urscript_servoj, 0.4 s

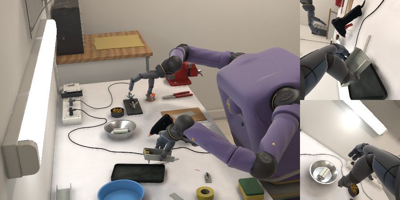R joints 111 48 -84 121 34 -78 82, 640 -180 187, 48 6 -88, 88 -6 47, 71, tips 17 -3 106, 26 84 107, 7 84 107. L joints 77 47 -48 101 84 -67 -59, 626 203 77, 49 -1 -87, 3 100 0, 46, tips 17 -9 106, 26 -71 107, 7 -71 107. Torso joints 152. Camera 877 1544 883, -15 -91 -39, -98 18 -4
servoj([1.9349, 0.8413, -1.4631, 2.1187, 0.5969, -1.3531, 1.4345]) # right
rq_move(35) # right
set_thumb([0.017, -0.003, 0.106]) # right
set_index([0.026, 0.084, 0.107]) # right
set_middle([0.007, 0.084, 0.107]) # right
servoj([1.3370, 0.8237, -0.8364, 1.7686, 1.4739, -1.1671, -1.0215]) # left
rq_move(112) # left
set_thumb([0.017, -0.009, 0.106]) # left
set_index([0.026, -0.071, 0.107]) # left
set_middle([0.007, -0.071, 0.107]) # left
set_torso([0.152])

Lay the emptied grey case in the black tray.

servoj([1.9354, 0.8422, -1.4626, 2.1205, 0.5971, -1.3537, 1.4352]) # right
set_thumb([0.017, -0.003, 0.105]) # right
servoj([1.4190, 0.6413, -0.8316, 1.2937, 1.6431, -1.2920, -1.5344]) # left
rq_move(158) # left
set_thumb([0.018, -0.027, 0.104]) # left
set_index([0.026, -0.058, 0.104]) # left
set_middle([0.007, -0.064, 0.106]) # left
